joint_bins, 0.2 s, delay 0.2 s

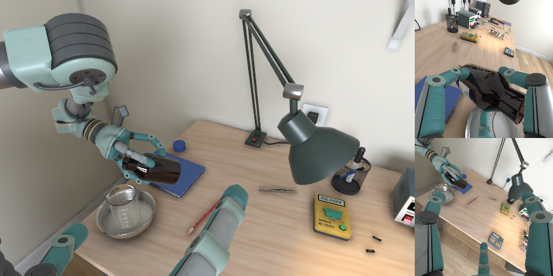R joints 52 42 -20 127 -122 89 -105, 482 -111 359, 44 79 -44, 84 -53 -11, 142, tips 0 -82 147, 71 41 147, -71 41 147. L joints 101 -3 136 126 9 -150 30, 489 263 165, 75 -55 -37, -20 -72 66, 68, tips 0 38 145, 30 -21 145, -46 -24 146. Torso joints 318. Camera 488 -217 551, 24 79 -56, 96 -29 0

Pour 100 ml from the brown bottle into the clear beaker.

128 128 128 128 128 128 128 255 128 128 128 128 128 128 128 128 128 128 128 128 128 128 128 128 95 128 128 128 128 128 128 128 128 128 128
